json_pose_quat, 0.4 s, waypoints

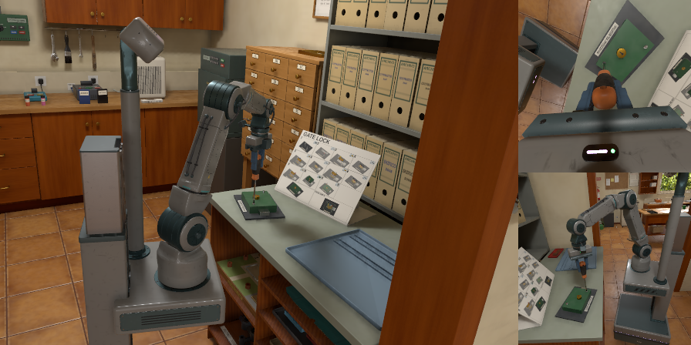R 370 387 205, 0 1 -100, 75 66 1, 32. Base. Camera -33 -1118 750, 25 91 -35, 97 -24 7
{"arm": {"position": [0.370, 0.387, 0.205], "rotation": [0.004, -0.412, -0.911, -0.006], "gripper": 0.032}, "base": [0.000, 0.000, 0.000]}

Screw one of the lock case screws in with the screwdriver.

{"arm": {"position": [0.370, 0.387, 0.201], "rotation": [0.003, -0.792, -0.610, -0.004], "gripper": 0.022}}
